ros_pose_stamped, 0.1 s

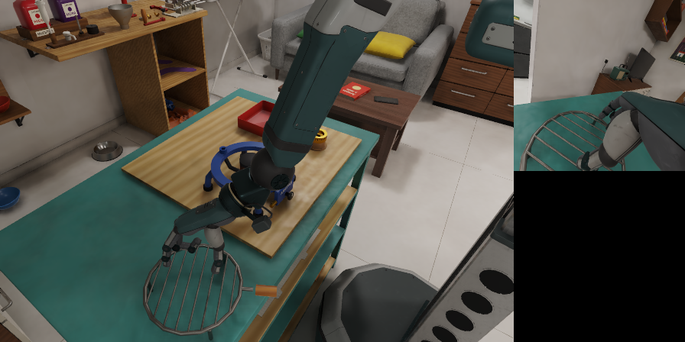R 326 604 92, -13 35 -93, 73 67 15, 50, tips 15 2 124, 15 91 125, 6 43 74. Camera 9 757 605, 54 -54 -65, -70 -71 2
pose: {position: {x: 0.3256, y: 0.6037, z: 0.0919}, orientation: {x: -0.385, y: -0.903, z: -0.138, w: 0.131}}
gripper: {position: 0.0502}
thumb: {thumb_x: 0.0147, thumb_y: 0.0020, thumb_z: 0.1243}
index: {index_x: 0.0149, index_y: 0.0909, index_z: 0.1254}
middle: {middle_x: 0.0062, middle_y: 0.0433, middle_z: 0.0741}

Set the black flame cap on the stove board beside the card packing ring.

pose: {position: {x: 0.3459, y: 0.5684, z: 0.1147}, orientation: {x: -0.358, y: -0.915, z: -0.171, w: 0.076}}
gripper: {position: 0.0491}
thumb: {thumb_x: 0.0145, thumb_y: 0.0027, thumb_z: 0.1244}
index: {index_x: 0.0148, index_y: 0.0899, index_z: 0.1254}
middle: {middle_x: 0.0062, middle_y: 0.0433, middle_z: 0.0742}
